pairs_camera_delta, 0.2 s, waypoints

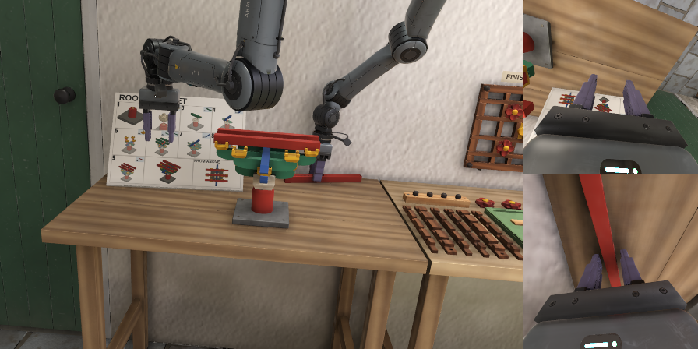R 184 3 1557, -14 94 30, 21 32 -92, 35. L -265 -99 1173, -7 95 32, -100 -5 -7, 49. Base. Camera 508, 7 -95 -32

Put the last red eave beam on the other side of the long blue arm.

R: position x=-1 y=+4 z=+2 rotation rx=+0.3 ry=-0.1 rz=+0.4 | L: position x=+0 y=+0 z=+0 | base forward=+0 left=+0 turn_left=+0.0
